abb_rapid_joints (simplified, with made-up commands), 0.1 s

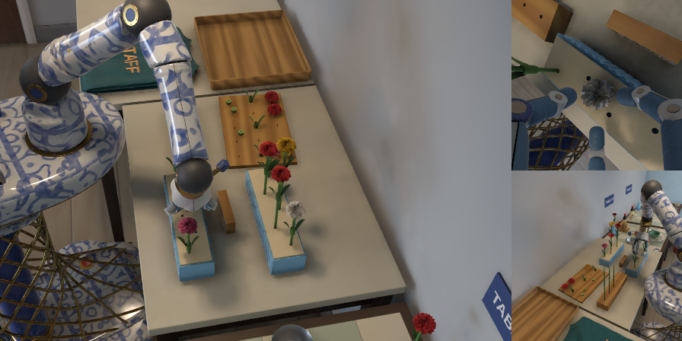R joints 42 45 -38 107 45 74 5, 252 -308 108, 18 48 -86, -30 -80 -51, 49, tips 0 -32 147, 28 16 147, -28 16 147. Torso joints 566. Base. Camera -184 -1195 1225, 40 57 -72, 84 -54 4
MoveAbsJ [41.8,45.3,-38.5,106.6,44.6,73.5,5.3], v10, fine, tool0;
g_MoveTo 48.5;
Set_thumb [0.0,-32.2,147.0];
Set_index [27.8,16.0,146.8];
Set_middle [-28.1,16.3,146.6];
Set_torso [565.8];
Set_base [0.0,0.0,0.0];

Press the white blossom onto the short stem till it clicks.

MoveAbsJ [41.7,45.5,-38.3,106.7,44.7,73.2,5.1], v10, fine, tool0;
g_MoveTo 49.0;
Set_index [28.2,16.1,146.9];
Set_middle [-28.5,16.4,146.7];
Set_base [0.1,0.0,0.0];
